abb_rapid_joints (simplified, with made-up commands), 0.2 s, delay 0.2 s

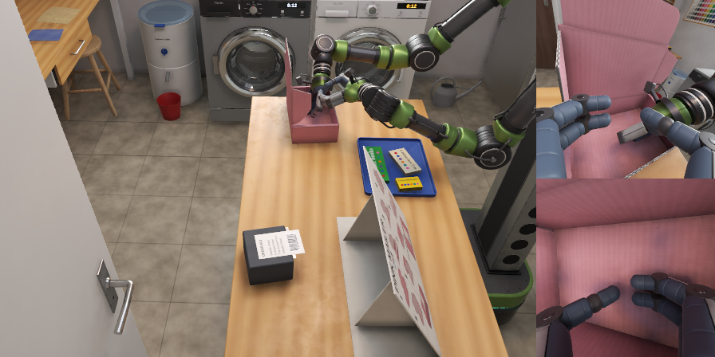R joints -2 34 65 59 -91 82, 696 -59 12, 21 34 -92, 20 -93 -31, 12, tips 0 -15 129, 12 14 131, -12 14 132. L joints -8 10 104 69 -64 50, 673 0 160, 86 -42 -30, -38 -91 17, 32, tips 0 25 129, 12 -24 131, -12 -24 131. Torso joints 606. Base. Camera 795 1317 1025, 3 -72 -69, -100 -4 0
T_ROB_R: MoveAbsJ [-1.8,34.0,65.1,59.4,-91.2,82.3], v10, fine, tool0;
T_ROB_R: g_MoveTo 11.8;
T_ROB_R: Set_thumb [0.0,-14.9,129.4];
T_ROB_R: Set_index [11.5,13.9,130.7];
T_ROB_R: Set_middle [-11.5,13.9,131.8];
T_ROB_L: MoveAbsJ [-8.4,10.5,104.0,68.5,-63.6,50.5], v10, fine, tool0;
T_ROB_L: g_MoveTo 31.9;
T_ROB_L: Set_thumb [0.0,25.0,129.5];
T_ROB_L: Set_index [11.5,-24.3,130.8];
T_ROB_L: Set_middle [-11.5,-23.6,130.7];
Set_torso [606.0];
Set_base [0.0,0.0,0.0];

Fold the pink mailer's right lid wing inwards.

T_ROB_R: MoveAbsJ [1.1,33.2,79.2,64.5,-97.6,89.2], v300, fine, tool0;
T_ROB_R: g_MoveTo 37.5;
T_ROB_R: Set_thumb [0.0,-25.8,129.3];
T_ROB_R: Set_index [11.5,25.0,130.7];
T_ROB_R: Set_middle [-11.5,28.3,132.0];
T_ROB_L: MoveAbsJ [-8.5,10.5,104.4,68.1,-63.8,51.7], v20, fine, tool0;
T_ROB_L: g_MoveTo 16.0;
T_ROB_L: Set_thumb [0.0,15.2,129.1];
T_ROB_L: Set_index [11.5,-14.8,130.7];
T_ROB_L: Set_middle [-11.5,-14.7,130.5];
